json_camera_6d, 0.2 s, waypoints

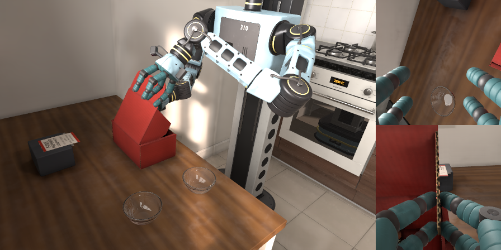R -198 -68 1064, -80 37 -47, -60 -39 70, 0, tips 19 -7 131, 19 7 131, -19 8 131, -19 -6 131. L -115 -84 776, -64 77 4, 31 20 93, 58, tips 18 37 131, 19 -37 131, -19 -37 131, -19 37 131. Base. Camera 588, 6 -88 -48
{"right": {"position": [-0.198, -0.068, 1.064], "rotation": [-0.075, -0.842, -0.534, -0.595, -0.392, 0.701], "gripper": 0.000, "thumb": [0.019, -0.007, 0.131], "index": [0.019, 0.007, 0.131], "middle": [-0.019, 0.008, 0.131], "ring": [-0.019, -0.006, 0.131]}, "left": {"position": [-0.115, -0.084, 0.776], "rotation": [-0.706, -0.605, 0.368, 0.310, 0.203, 0.929], "gripper": 0.058, "thumb": [0.018, 0.037, 0.131], "index": [0.019, -0.037, 0.131], "middle": [-0.019, -0.037, 0.131], "ring": [-0.019, 0.037, 0.131]}, "base": [0.000, 0.000, 0.000]}

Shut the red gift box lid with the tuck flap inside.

{"right": {"position": [-0.198, -0.069, 1.065], "rotation": [-0.075, -0.843, -0.533, -0.596, -0.391, 0.702], "gripper": 0.000, "thumb": [0.019, 0.002, 0.127], "index": [0.019, -0.006, 0.124], "middle": [-0.019, -0.005, 0.125], "ring": [-0.019, 0.003, 0.126]}, "left": {"position": [-0.154, -0.147, 0.844], "rotation": [-0.662, -0.470, 0.584, 0.537, 0.246, 0.807], "gripper": 0.058, "thumb": [0.018, 0.037, 0.131], "index": [0.019, -0.037, 0.131], "middle": [-0.019, -0.037, 0.131], "ring": [-0.019, 0.037, 0.131]}, "base": [0.000, 0.001, 0.001]}
